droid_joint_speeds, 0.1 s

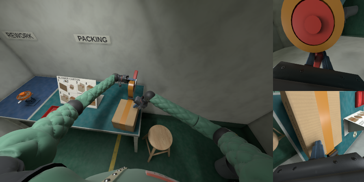R joints 36 30 -63 106 58 -63 68, 655 67 138, 8 57 -82, 12 81 58, 0. L joints 47 25 -52 56 141 -78 -34, 897 83 233, -17 -99 -1, 42 -6 -90, 22. Torso joints 916. Base. Head 5 46. Camera 145 8 876, 69 6 -72, 8 -100 0

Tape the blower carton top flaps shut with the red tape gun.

[0.00, 0.00, 0.00, 0.00, 0.00, 0.00, 0.00, 1.00, 0.04, -0.17, -0.05, -0.42, 0.01, -0.18, 0.28, 1.00, 0.001, 0.000, 0.000, 0.00, 0.00, 0.00]
